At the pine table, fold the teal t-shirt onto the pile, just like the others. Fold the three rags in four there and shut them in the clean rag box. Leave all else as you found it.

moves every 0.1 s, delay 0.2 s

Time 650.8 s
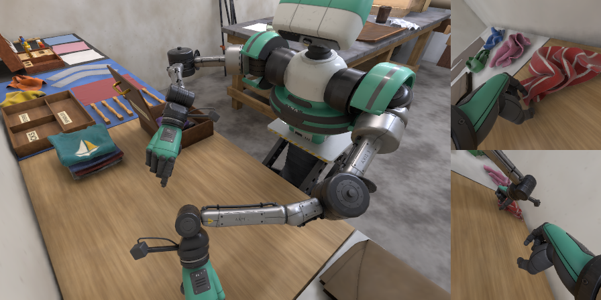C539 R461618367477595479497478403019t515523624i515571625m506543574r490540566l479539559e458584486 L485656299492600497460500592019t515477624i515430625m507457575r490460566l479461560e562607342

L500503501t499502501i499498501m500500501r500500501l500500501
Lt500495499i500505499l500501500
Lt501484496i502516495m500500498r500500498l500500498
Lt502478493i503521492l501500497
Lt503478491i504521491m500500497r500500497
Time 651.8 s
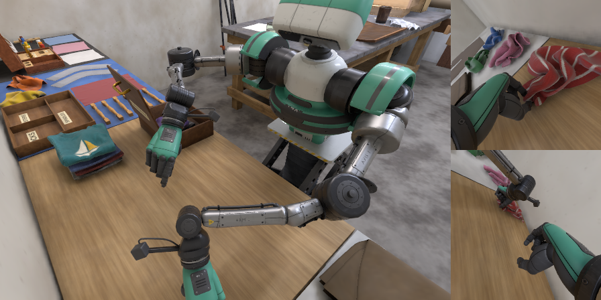C539 R461618367477595479497478403019t515523624i515571625m506543574r490540566l479539559e458584486 L485656298492600497461499592000t516461621i518446623m507457569r490460561l479460555e563607342

Lt501499500m500500499
Lt500502501i499497502m500500502r500500502l500500502
Lt501497500i500499501m500500508r500500507l500501506
L501504500t502487496i501507497m500500504r499499504l500500504
L501504500500499499500t503480493i503514494m500499498r499499499l500499499
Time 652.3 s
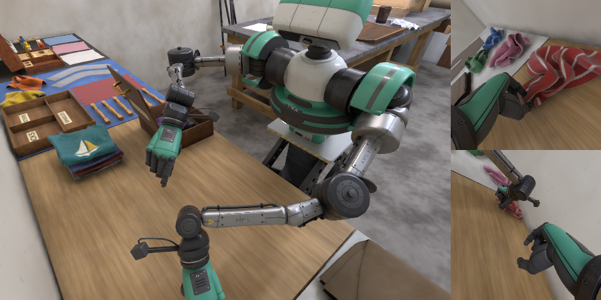C539 R461618367477595479497478403019t515523624i515571625m506543574r490540566l479539559e458584486 L485656299491600497461499592000t515464623i517446623m507457567r491460560l479460554e563607342

Lt502484494i502511495m500500497l501499497
Lt503476489i503520490m500500497r500500497
Lt504471486i504525486m500500497r500499497l500499498
Lt505464479i506532479l500500498
Lt506462477i507534478m500500497r500499497l500499498
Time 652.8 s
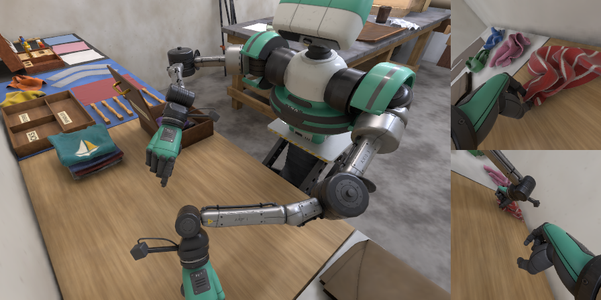C539 R461618367477595479497478403019t515523624i515571625m506543574r490540566l479539559e458584486 L485656299492600496460500592000t515461623i517446623m507456568r490459560l479460554e562607342

L501503500i508534477m500499497l500499498
Lt507462477i508535477r500499498
hold
Lt507461476r500499499
Li508536476
hold
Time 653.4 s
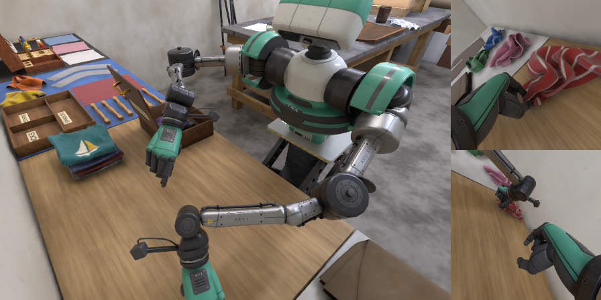C539 R461618367477595479497478403019t515523624i515571625m506543574r490540566l479539559e458584486 L485656299492600497460500592000t515460622i517445623m507455563r490457556l478458551e562607342

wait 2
L501501500501501500500
R500500500 L501497500501502500500
R500500501 L502491501500503500500
R500500502 L502486502500503500500
R501500503 L502484502500503500500
L501484502500503500500
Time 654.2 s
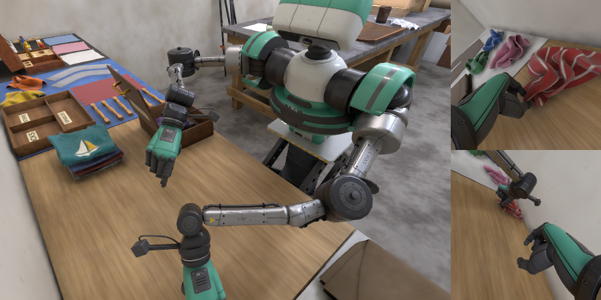C539 R461618367477595479497478403019t515523624i515571625m506543574r490540566l479539559e458584486 L485654299492600497463500593000t515459622i517445623m507455563r490457556l478458551e564607341

R501500502 L501484501500504500500
R500500502 L502485501500503499500
L502488501500503499500
R501500501 L501491501500502500500
hold
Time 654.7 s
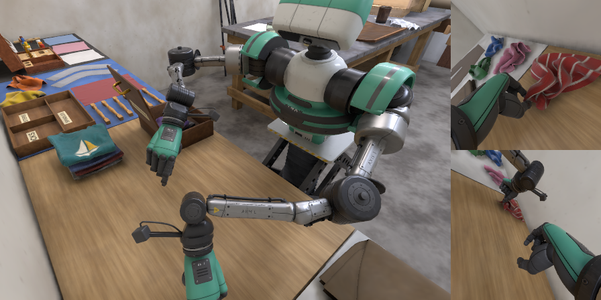C539 R461619368477595479497478403019t515523624i515571625m506543574r490540566l479539559e458584487 L486647300492600498468500595000t515459622i517445623m507455563r490457556l478458551e566605339

L500498501
hold
hold
L500500500
hold
Rt500499500i500501500 L500499500500501500500
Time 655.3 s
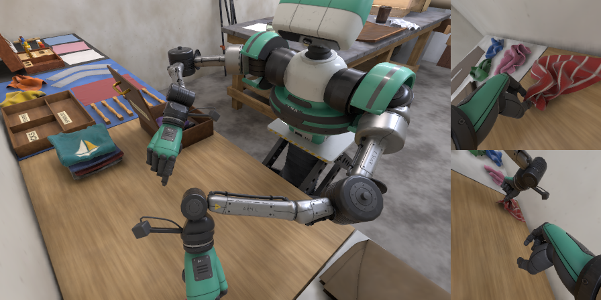C539 R462619369477595479497478403019t515523624i515571625m506543574r490540566l479539559e458584487 L486644300492600498470500595000t515459622i517445623m507455563r490457556l478458551e566604338

R500499501500501500500 L501496501499503500500
R500499502500502499500 L502491503498506501500
R499498503500502498500 L502485505497509501500
R500497504500503497500 L502481506496512501500
R500497504499503497500 L502479507495513501500
R500498504499503497500 L503478507495513501500e515493489
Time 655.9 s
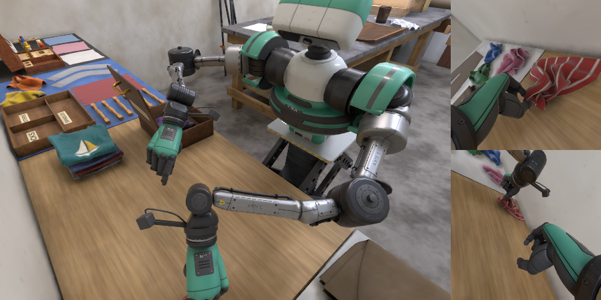C539 R461618369478595480495478403020t515522624i515572625m506543574r490540566l479539559e458584488 L486641301491600496478502597000t515459622i517445623m507455563r490457556l478458551e570604336

R500498505500503496500 L502477507495513501500
R500498505500504496500 L502477508496513501500
R500498504500504497500 L502476509496514501500
R501498504500503497500 L502476509495514501500
R501497504500503497500 L502476509495513501500
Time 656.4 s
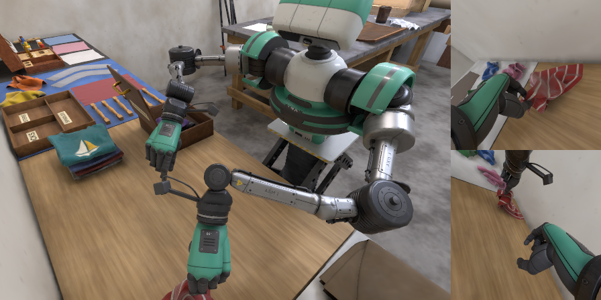C539 R461617372483597480487478403020t515522624i515572625m506543574r490540566l479539559e458584490 L487629304488599490501511599000t515459622i517445624m507455563r490457556l478458551e577602331

R500497505500503497500 L502476509496513501500
R500497505499503497500 L502475510496513501500
R501497505499504496500 L502474510495513501500
R502497505500504496500 L502473510494512502500e510489494
R502497505500504497500 L501473511493511502500
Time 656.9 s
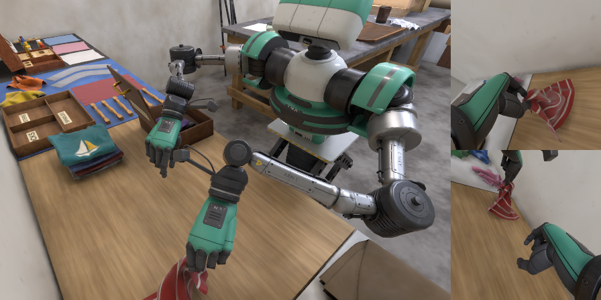C539 R461616374488597480480478404020t515522624i515572625m506543574r490540566l479539559e459584492 L487616309483597485526519595000t515459622i517445624m507455563r490457556l478458551e583599328

R501497505499504497500 L502473512493511502500
R501497506499504496500 L501471514493512502500
R502497506499504496500 L501471514493511502500
R502497505499504497500 L501471514493511502500
R502497505499504497500 L502471514493511502500
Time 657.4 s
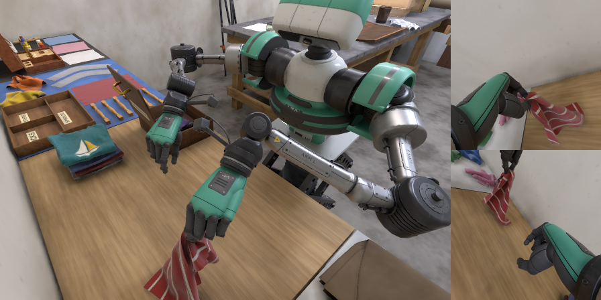C539 R462615377493598480472479406020t515522624i515572625m506543574r490540566l479539559e459583494 L488601315476594477544532584000t515459622i517445624m507455563r490457556l478458551e588594326

R502497505499505496500 L502471514493511502500
R503498504499504496500 L501472514493510502500e504488497
R503499503499503496500 L500472515493509503500
R503500503498503496500t500504500i500496500 L501472515494506503500
R502500503498503497500t500501500i500499500 L501472515495504504500
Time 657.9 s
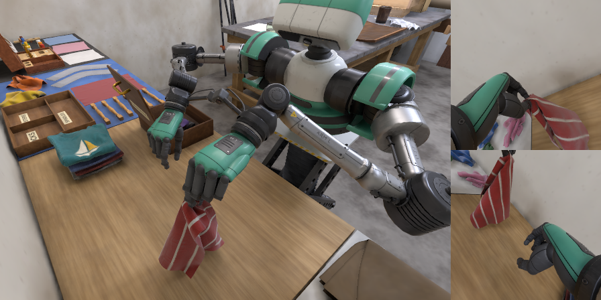C539 R464613379498598479463480409020t515522624i515572625m506543574r490540566l479539559e460583497 L488586322468590470558544569000t515459622i517445624m507455563r490457556l478458551e590589324

R502499503499503497500t500505499i500495499 L500473516495503504500
R502499502499502497500t500500501i499500500 L500473516494503504500
R502500502498502496500t500502500i500497500 L500473516494502504500
R502500502498502496500t500498501i500502501 L500475515495502504500
R502500502499502497500t500499500i500501500 L500479513496502504500e495490501
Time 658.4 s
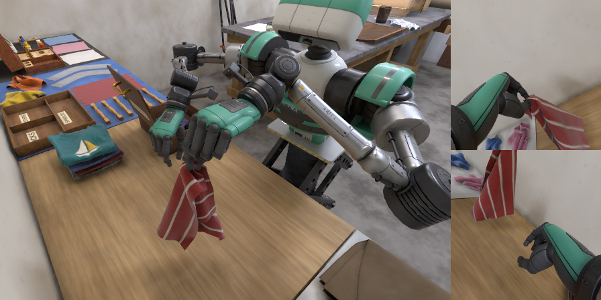C539 R465613381503597477458480412015t515526624i515568625m506543574r490540566l479539559e460584499 L487572329460584464560553559000t515459622i517445624m507455563r490457556l478458551e587584324

L500485510497502503500
R500500500500501499500 L500492505
hold
hold
hold
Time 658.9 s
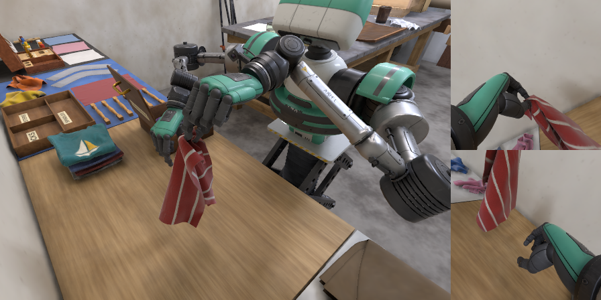C539 R466613381507596474454481413017t515525624i515570625m506543574r490540566l479539559e461584500 L487561336454579459559562552000t515459622i517445624m507455563r490457556l478458551e584580325

hold
hold
hold
hold
hold
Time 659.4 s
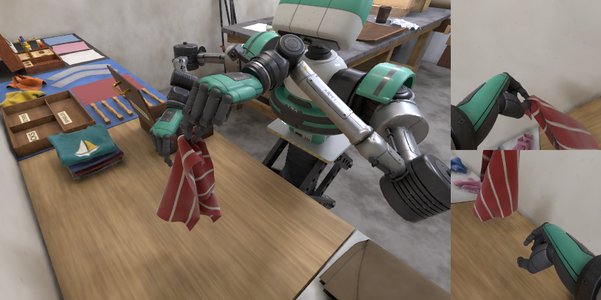C539 R466613381508596475454481413017t515525624i515570625m506543574r490540566l479539559e461584500 L487561336454579460559561552000t515459622i517445624m507455563r490457556l478458551e584580325

hold
hold
hold
hold
hold
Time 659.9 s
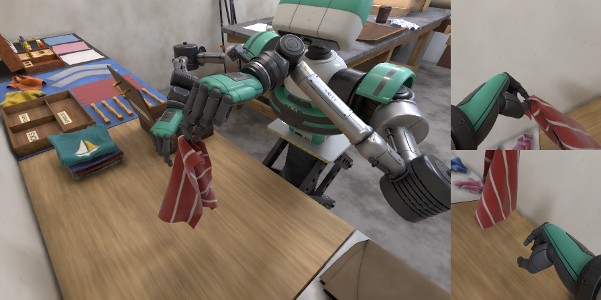C539 R466613381507596475454481413017t515525624i515570625m506543574r490540566l479539559e461584500 L486561336454579460559561553000t515459622i517445624m507455563r490457556l478458551e584580325

hold
hold
hold
hold
hold
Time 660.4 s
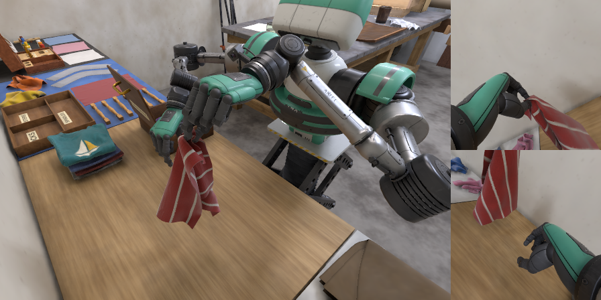C539 R466613381507596475454481413017t515525624i515570625m506543574r490540566l479539559e461584500 L486561336454579460559561553000t515459622i517445624m507455563r490457556l478458551e584580325

hold
hold
hold
hold
hold
